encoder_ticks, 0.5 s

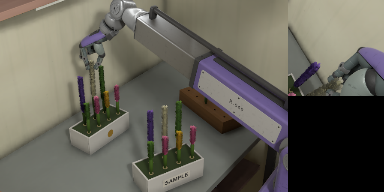R joints 12 102 225 21 -71 -36, 823 -86 284, 0 0 -100, 93 38 0, 9, tips 16 36 121, 24 61 123, 6 58 122, -8 29 64, -17 31 56. Torso joints 634. Camera -139 899 986, 52 -68 -52, -80 -59 -2
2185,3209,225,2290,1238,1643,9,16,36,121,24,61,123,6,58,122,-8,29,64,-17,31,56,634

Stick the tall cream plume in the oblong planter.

2184,3216,227,2287,1230,1647,0,19,55,113,21,47,118,5,52,119,-8,29,62,-16,31,57,634
